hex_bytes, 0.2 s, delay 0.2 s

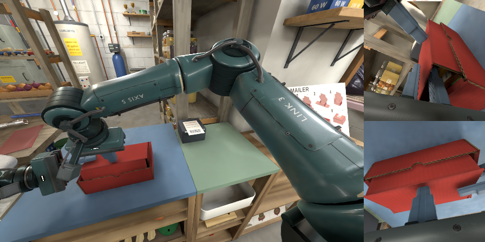R -214 289 263, -8 94 32, -97 -1 -23, 0. L -288 315 268, 88 11 47, 4 95 -30, 16. Base. Camera 406, 0 51 86, 100 0 0

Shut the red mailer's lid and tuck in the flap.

801801804800800800FF98007E36B2800800800CBB800800800
